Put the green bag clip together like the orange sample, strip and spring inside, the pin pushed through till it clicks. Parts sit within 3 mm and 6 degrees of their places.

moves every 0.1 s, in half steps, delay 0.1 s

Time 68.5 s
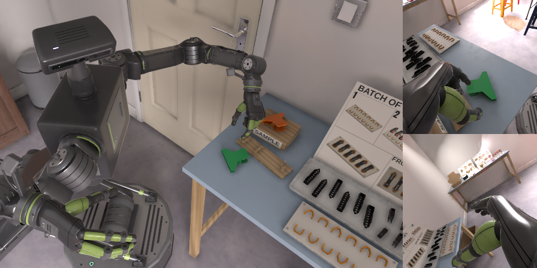C548 R469642326587527542545493411096t515488623i521606624m504606625r487607622l472604602e377696315 L540702446465592483455499589034t515487624i515420625m507456574r490460566l478461560e497678525

B499500571
B500500574
B500500577
B500500577
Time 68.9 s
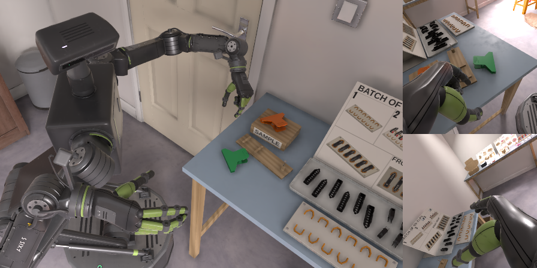C548 R489642340575527560563493423096t515488623i521606624m504606625r487607622l472604602e402696309 L534702472469592476437499578034t515487624i515420625m507456574r490460566l478461560e474678540

B500500575
B499500572
B499500568
B500500561
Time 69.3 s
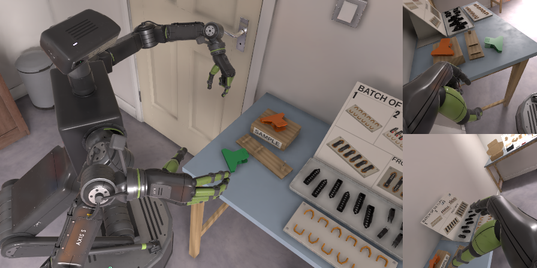C548 R508642359560527576579493440096t515488623i521606624m504606625r487607622l472604602e430696309 L521702498475592469421499561034t515487624i515420625m507456574r490460566l478461560e447678550

B500500553
B500500544
B500500534
B500500524
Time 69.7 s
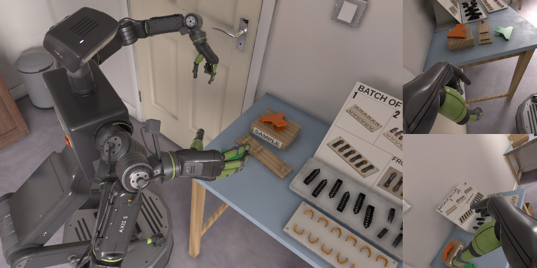C548 R519642375546527584588493454096t515488623i521606624m504606625r487607622l472604602e450696313 L508702514481592465412499547034t515487624i515420625m507456574r490460566l478461560e426679553

B500500512
hold
hold
B500500500
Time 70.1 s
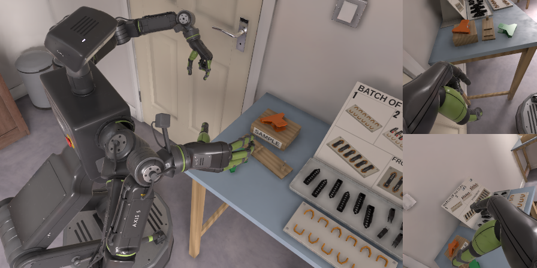C548 R521642380542527587590493458096t515488623i521606624m504606625r487607622l472604602e456696315 L504702518483592465410500543034t515487624i515420625m507456574r490460566l478461560e420679554

Ri499500500m500493500r500499500
Ri497500500m500467494r500480501l501492504
Ri495500500m501444473r501448487l503463506
Ri495500500m502448456r502437457l507439486
